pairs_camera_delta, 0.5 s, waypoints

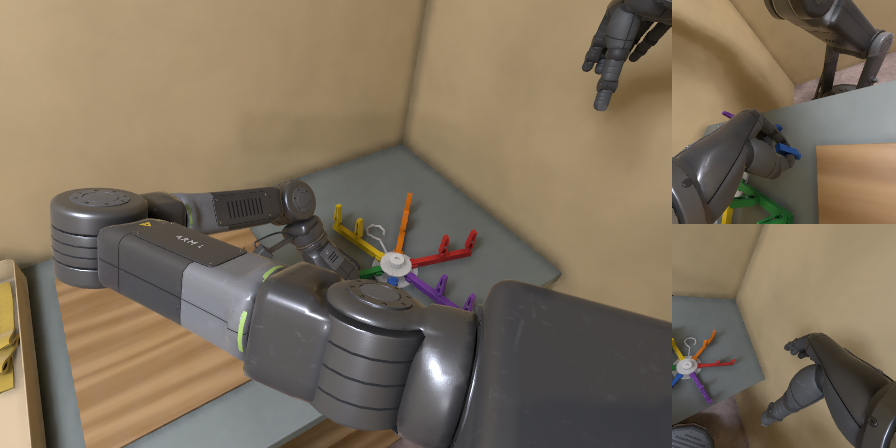R 339 -185 551, -3 73 69, 33 -64 69, 96, tips 15 -12 123, 21 106 124, 4 106 125, -13 107 122, -28 104 102. L -9 156 805, -6 73 68, -86 -39 34, 0, tips 15 -35 124, 16 -57 126, 6 -44 64, -10 -42 57, -21 -41 52. Base. Camera 741, 4 -72 -69

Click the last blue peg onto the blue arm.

R: position x=+0 y=+0 z=+0 | L: position x=+98 y=+16 z=-13 rotation rx=+0.3 ry=-10.6 rz=-11.3 thumb thumb_x=+1 thumb_y=-12 thumb_z=-4 index index_x=+2 index_y=+12 index_z=-4 middle middle_x=+0 middle_y=+0 middle_z=-1 ring ring_x=-1 ring_y=-1 ring_z=-1 little little_x=+0 little_y=+0 little_z=+0 | base forward=+0 left=+0 turn_left=+0.0
